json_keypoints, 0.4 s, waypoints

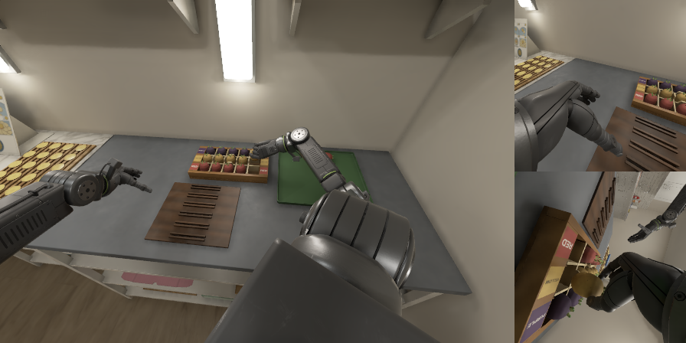R 474 -571 957, 84 -21 -50, 24 97 0, 20, tips 13 17 104, 13 60 105, 6 37 53, -8 36 47, -18 35 42. L 614 -185 1032, -19 -58 -80, -97 22 7, 81, tips 13 10 103, 18 -89 104, 3 -90 105, -11 -90 102, -24 -88 86. Base. Head -54 45. Camera 101 -69 1472, 41 -57 -71, -81 -59 0
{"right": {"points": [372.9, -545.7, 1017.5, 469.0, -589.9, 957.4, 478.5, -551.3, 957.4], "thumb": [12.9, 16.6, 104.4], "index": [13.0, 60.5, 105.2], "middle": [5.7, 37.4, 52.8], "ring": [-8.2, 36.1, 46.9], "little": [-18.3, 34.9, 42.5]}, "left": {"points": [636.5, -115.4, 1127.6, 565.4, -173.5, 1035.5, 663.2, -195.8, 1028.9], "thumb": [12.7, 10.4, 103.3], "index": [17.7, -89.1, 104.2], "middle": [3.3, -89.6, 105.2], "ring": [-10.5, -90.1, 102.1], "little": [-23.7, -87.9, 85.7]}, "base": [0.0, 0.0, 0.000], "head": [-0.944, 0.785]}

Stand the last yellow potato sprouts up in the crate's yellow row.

{"right": {"points": [374.1, -547.2, 977.0, 472.3, -583.9, 917.2, 478.3, -559.7, 917.4], "thumb": [14.4, 35.5, 99.6], "index": [15.5, 41.2, 99.7], "middle": [5.7, 36.9, 53.4], "ring": [-8.3, 35.4, 47.4], "little": [-17.8, 34.2, 43.3]}}
